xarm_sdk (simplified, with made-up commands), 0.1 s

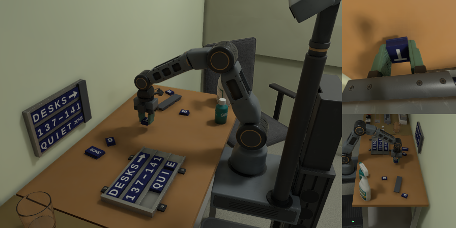R 514 -41 52, 1 0 -100, -99 16 -1, 33. Base. Camera 111 970 690, 24 -84 -49, -96 -27 0
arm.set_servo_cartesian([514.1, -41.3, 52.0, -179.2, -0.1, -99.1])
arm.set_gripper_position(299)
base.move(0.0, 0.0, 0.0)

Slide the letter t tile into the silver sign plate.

arm.set_servo_cartesian([473.6, -1.3, 52.3, -179.9, 0.3, -118.3])
arm.set_gripper_position(217)
base.move(0.1, 0.0, 0.0)
